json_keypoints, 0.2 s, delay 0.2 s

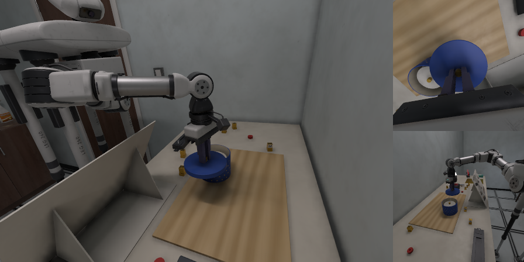R 698 -138 159, 0 0 -100, -27 -96 0, 15. Base. Camera 874 -580 461, -37 84 -40, 93 37 -9
{"arm": {"points": [698.4, -138.0, 278.7, 703.0, -121.6, 158.7, 693.7, -155.1, 158.8]}, "base": [0.0, 0.0, 0.000]}

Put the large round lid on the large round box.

{"arm": {"points": [699.7, -42.8, 286.1, 703.6, -27.4, 166.1, 695.1, -58.2, 166.1]}, "base": [-0.1, 0.0, 0.000]}
